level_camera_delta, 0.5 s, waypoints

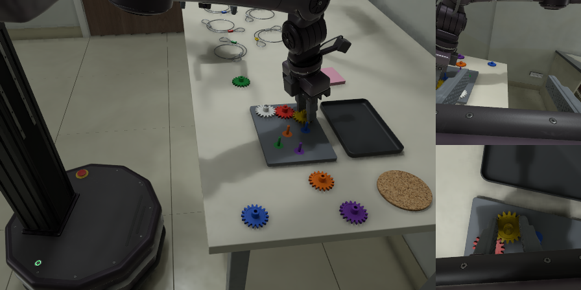R 212 489 648, 22 97 10, 42 0 -91, 30. L -18 313 821, 8 7 -99, -99 -14 -9, 110. Camera 521, 1 68 73, 100 -1 0

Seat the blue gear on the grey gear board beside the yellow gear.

R483453467501509500510 L501500500500500500500
